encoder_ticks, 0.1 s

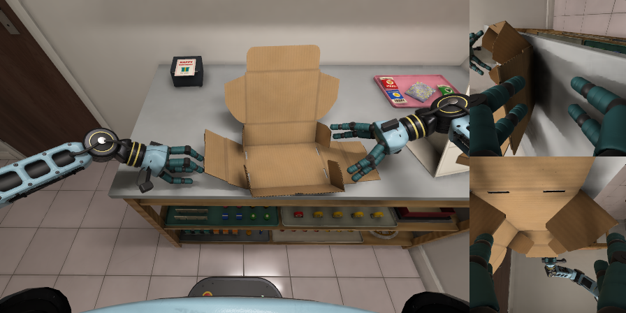R joints 38 67 -42 81 -52 85 -2, 458 -292 898, -5 82 -57, -100 -6 0, 112, tips 19 -68 131, 19 73 129, -19 66 131, -19 -76 127. L joints 43 68 -65 111 -60 45 109, 421 117 860, 7 -83 -56, -4 56 -83, 50, tips 18 33 131, 19 -33 131, -19 -32 131, -19 33 131. Torso joints 652. Base. Head 1 55. Camera 126 1 1341, 58 1 -82, 1 -100 0
2484,2811,1567,2970,1458,3016,2027,112,19,-68,131,19,73,129,-19,66,131,-19,-76,127,2542,2817,1304,3316,1368,2557,3291,50,18,33,131,19,-33,131,-19,-32,131,-19,33,131,652,0,0,2048,2054,2670

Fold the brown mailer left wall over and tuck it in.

2526,2792,1565,2947,1431,3053,2041,112,19,-67,131,19,67,131,-19,66,131,-19,-67,131,2543,2819,1303,3317,1366,2558,3293,50,18,33,131,19,-33,131,-19,-33,131,-19,34,131,652,0,0,2048,2054,2670
